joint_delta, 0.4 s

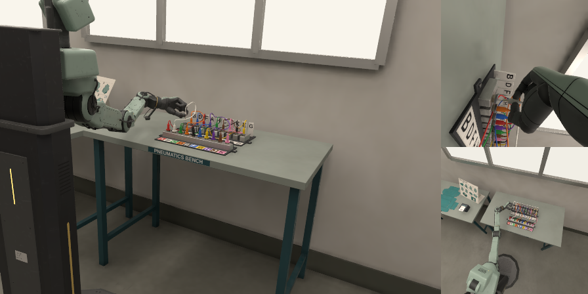R joints -15 63 39 -72 -66 7, 923 -19 949, 9 -91 -41, 97 0 22, 0, tips 20 42 128, 25 66 130, 8 55 75, -13 52 67. Torso joints 429. Base. Camera -843 -838 1400, 90 31 -31, 34 -94 7

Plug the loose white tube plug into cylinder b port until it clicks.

R502501492516501487500t504519490i504484490m500500500r500499501 B500500500
